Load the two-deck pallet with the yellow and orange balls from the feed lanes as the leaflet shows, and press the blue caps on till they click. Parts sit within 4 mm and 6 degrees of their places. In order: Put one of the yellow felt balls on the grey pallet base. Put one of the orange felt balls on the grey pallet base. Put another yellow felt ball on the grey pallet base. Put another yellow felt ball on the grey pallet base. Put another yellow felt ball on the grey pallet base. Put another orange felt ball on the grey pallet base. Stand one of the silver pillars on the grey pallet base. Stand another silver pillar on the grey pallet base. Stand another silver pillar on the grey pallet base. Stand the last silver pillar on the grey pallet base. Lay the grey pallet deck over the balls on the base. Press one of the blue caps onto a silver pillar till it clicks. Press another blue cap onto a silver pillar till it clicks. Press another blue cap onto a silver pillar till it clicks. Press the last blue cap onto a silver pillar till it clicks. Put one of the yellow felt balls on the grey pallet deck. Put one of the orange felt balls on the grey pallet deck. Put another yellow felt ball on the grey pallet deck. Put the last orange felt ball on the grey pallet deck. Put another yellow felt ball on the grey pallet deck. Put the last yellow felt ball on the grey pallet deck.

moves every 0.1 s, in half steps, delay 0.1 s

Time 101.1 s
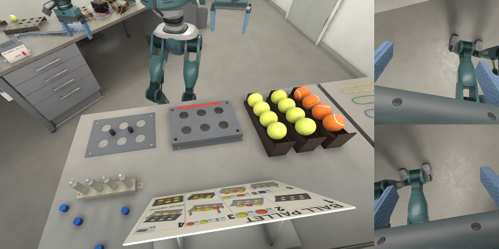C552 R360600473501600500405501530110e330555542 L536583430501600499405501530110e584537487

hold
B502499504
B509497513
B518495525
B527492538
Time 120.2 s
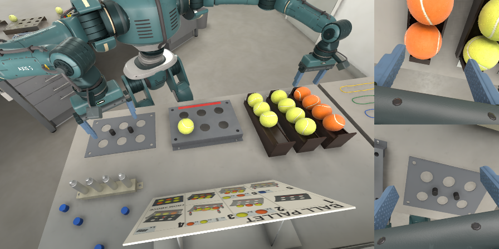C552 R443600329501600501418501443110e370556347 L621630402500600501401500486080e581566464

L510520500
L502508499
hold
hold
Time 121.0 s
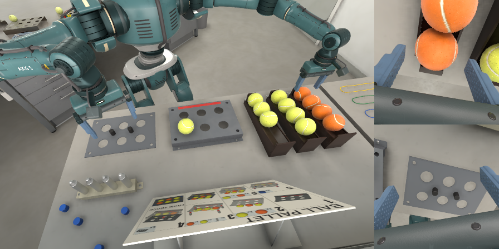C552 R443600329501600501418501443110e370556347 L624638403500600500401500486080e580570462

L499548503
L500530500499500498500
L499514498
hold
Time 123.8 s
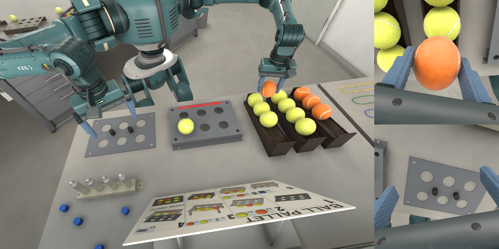C552 R443600329501600501418501443110e370556347 L571622384501600500402501519056e580562460

L399500463499518503500
L397498464501518502500
L397500464500518500500
L397500464500518500500
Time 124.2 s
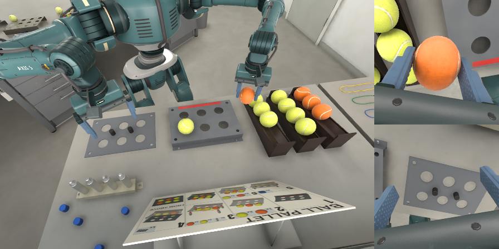C552 R443600329500600501418501443110e370556347 L549623376501600500405501533056e576562448

L399500465500518500500e461500432
L400504464498518501500e459496436
L403516465498518501500
L407528467500516500500
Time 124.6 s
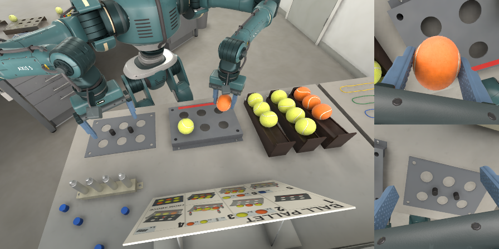C552 R443600329500600501418501443110e370556347 L526623368501600499411501545056e567562433

L423552473500514500500
L448570480500510500500
L474574491
L491564497
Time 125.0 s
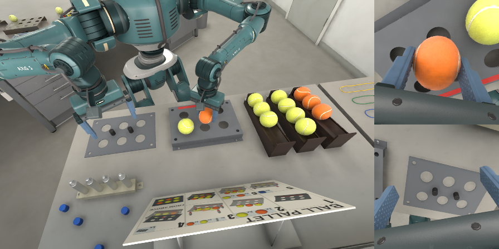C552 R443600329501600501418501443110e370556347 L512636362501600500415501553056e557569422

L500546500498500501500e498516501
L500530500e497510499
L502514499
hold
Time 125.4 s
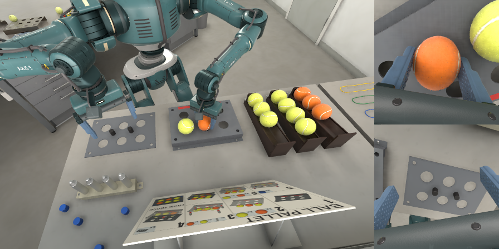C552 R443600329501600501418501443110e370556347 L511645362501600500415501553056e555574421

hold
hold
L500498500500500500517
hold
hold
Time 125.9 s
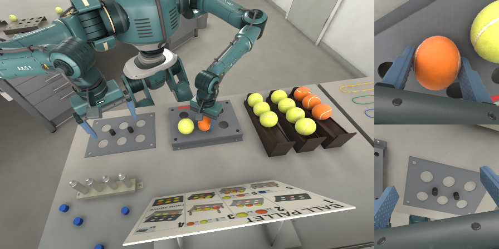C552 R443600329501600501418501443110e370555347 L511645362501600499415501553062e555574421

hold
hold
hold
L500494500
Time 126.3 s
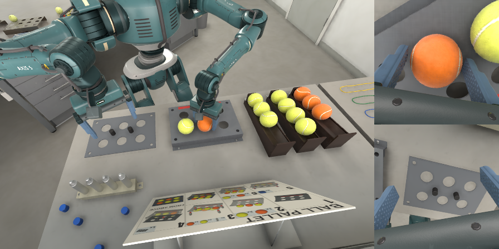C552 R443600329501600501418501443110e370555347 L511645362501600499415501553073e555574421

L500482500
L501464502
L508446504
L525444515500492500507
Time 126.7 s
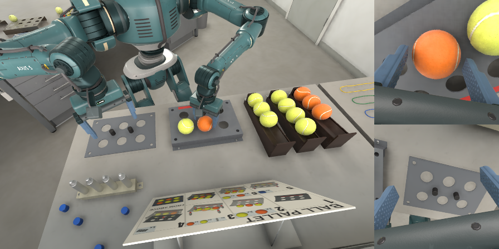C552 R443600329501600501418501443110e370555347 L512639362501600499415501553073e556572421

L552454530500482500500
L577472542500474500500e555476559
L589486548501470502500
L591494551501466502500
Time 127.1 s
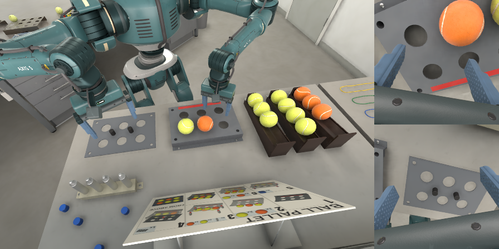C552 R443600329501600501418501443110e370556347 L524631370501600499408501540080e565566429

L591498551502466499500
L591500551502466499500
L592500553500466500500e536492580
L591502551500468500500
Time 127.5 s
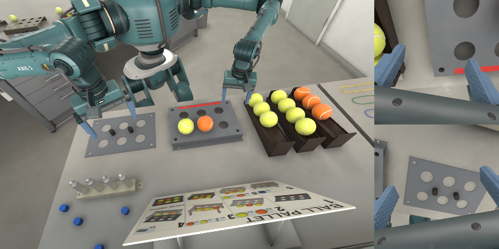C552 R443600329501600501418501443110e370556347 L545630381500600499401501515080e575566447

L590504550500468500500
L583506547502470499500
L573510539502476499500
L554514529500486500500
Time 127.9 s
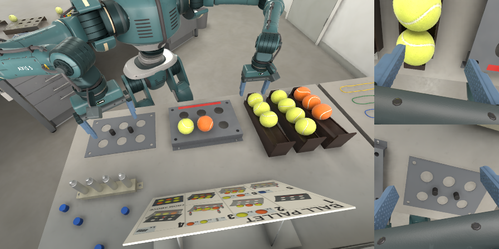C552 R443600329501600501418501443110e370556347 L564631392501600499400501492080e580565463

L531514517500494500500
L515510507
L504506502
hold
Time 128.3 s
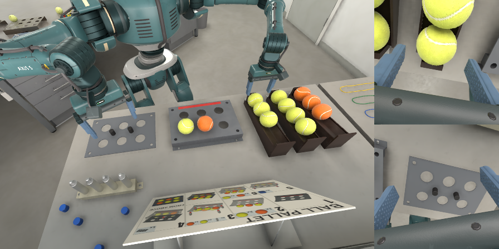C552 R443600329501600501418501443110e370556347 L570634395500600499401500487080e581567469

hold
L500514500
L499530498
L499548498500498500500e498514489
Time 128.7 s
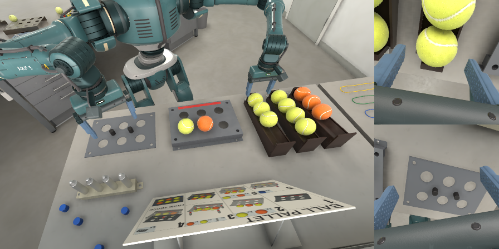C552 R443600329501600501418501443110e370556347 L570636396500600500401500487080e581567469

L500558500e498514489
L500548500e497518492
L500530500e498516497
L500514500e499508498
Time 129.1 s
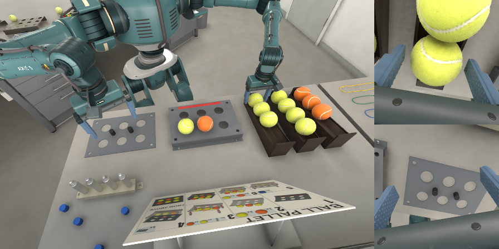C552 R443600329501600501418501443110e370556347 L570646395501600500401501486080e581571467

L500504500e500502500
Le500500500
L500500500500500500475
hold
hold
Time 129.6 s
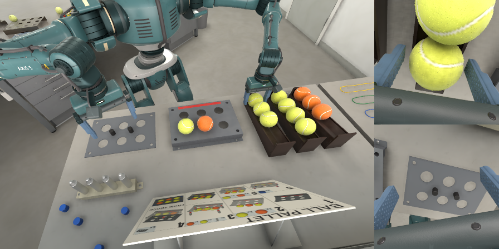C552 R443600329501600501418501443110e370556347 L570648395501600500401501486080e581572467

hold
hold
hold
L500492500
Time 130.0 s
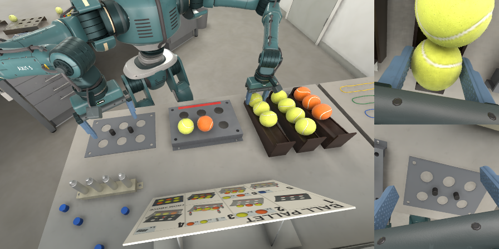C552 R443600329501600501418501443110e370556347 L570648395501600500401501486060e581572467

L500480500
L500458500
L500432500
L486424490500508500500
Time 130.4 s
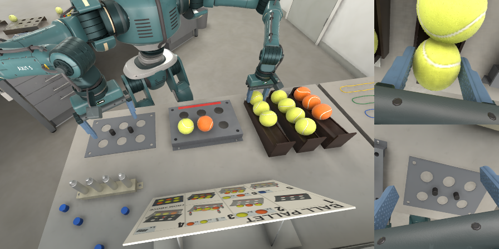C552 R443600329501600501418501443110e370556347 L570643395501600500401501486057e581570467

L466430472500518500500e497470471
L446450457502528499497e492476450
L431470446500536500496e486484434
L423486441501538502508
